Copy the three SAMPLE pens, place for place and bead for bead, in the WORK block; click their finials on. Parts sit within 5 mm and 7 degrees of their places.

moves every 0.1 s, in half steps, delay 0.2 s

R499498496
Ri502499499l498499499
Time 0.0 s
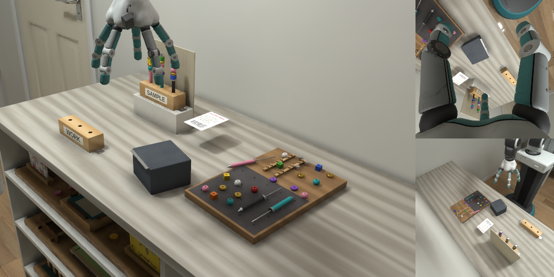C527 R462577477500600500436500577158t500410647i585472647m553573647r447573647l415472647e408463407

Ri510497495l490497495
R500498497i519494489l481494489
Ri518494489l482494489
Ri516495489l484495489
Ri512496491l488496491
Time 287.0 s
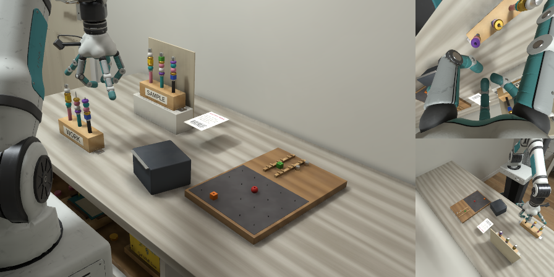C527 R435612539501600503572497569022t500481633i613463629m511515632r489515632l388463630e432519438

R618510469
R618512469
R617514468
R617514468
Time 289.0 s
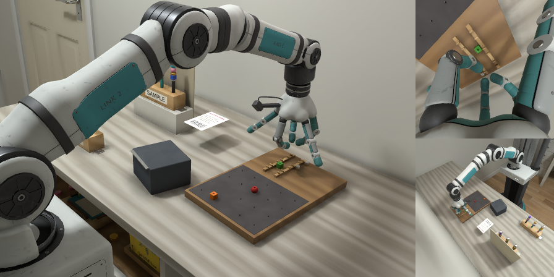C527 R563639506502600502575497566022t500481633i613463629m511515632r489515632l388463630e490556437

R520506493
R505502496
hold
hold
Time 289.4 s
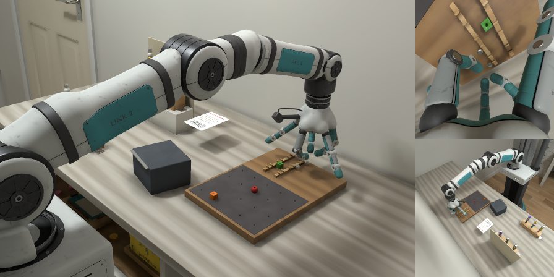C527 R571643504502600502575497566022t500481633i613464629m511515632r489515632l388463630e493562437

hold
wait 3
R497498500
hold
R498498497
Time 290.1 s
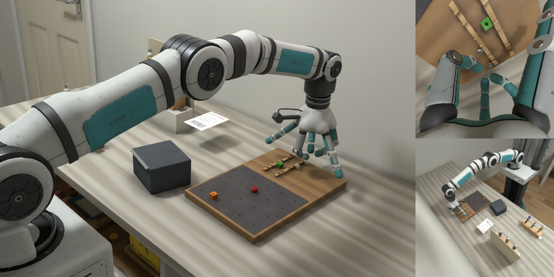C527 R571643504503600502575496566022t500481633i613463629m511515632r489515632l388463630e493562437

hold
R499500498t500504499m499497500r502497500l499500499
R498506501t500505499m498496500r503496500
R498512504t500505500r503496500
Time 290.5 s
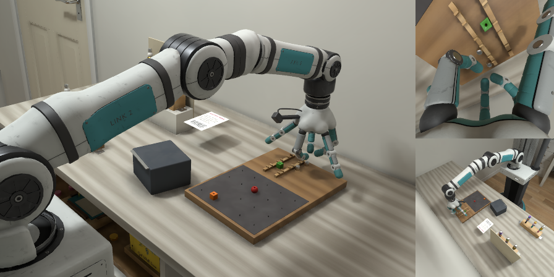C527 R570643505503600502575496566021t500482633i613463629m511515632r489515633l389464630e493562437

R497512507t500504500m497496500r503496500
R499512506t500504500m497496500r502496500
R498512504t500501499m499499499r501498499
R498512501502502499500t500505496i498501502m497496496r503495496l500500499
